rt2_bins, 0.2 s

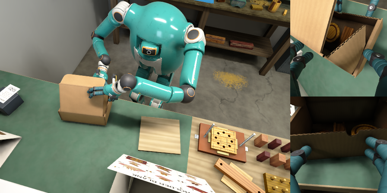R 476 -156 53, 89 33 -30, 35 -94 1, 97, tips 0 -58 145, 12 55 147, -12 56 146. L 543 -49 172, 11 -62 -77, -52 63 -58, 98, tips 0 54 147, 12 -68 145, -12 -55 147. Base. Camera 966 380 962, -55 -24 -80, -48 87 7

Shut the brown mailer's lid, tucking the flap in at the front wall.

0 128 128 128 128 128 128 61 128 128 128 128 128 128 128 128 128 132 130 133 130 133 132 68 128 128 128 128 128 128 128 128 128 128 128 128
